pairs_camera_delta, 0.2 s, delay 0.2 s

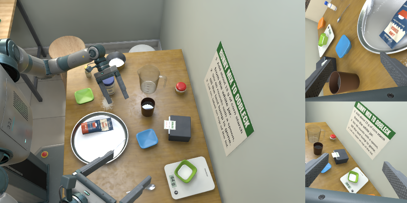R -71 190 692, 57 -28 77, 81 38 -45, 128. L -182 -13 1266, 38 91 19, -78 21 58, 112. Base. Camera 1237, 6 -50 -87

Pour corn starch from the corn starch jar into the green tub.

R: position x=+0 y=+0 z=+0 rotation rx=-0.1 ry=+0.0 rz=+0.0 | L: position x=-60 y=-88 z=+55 rotation rx=-16.0 ry=-23.7 rz=-3.1
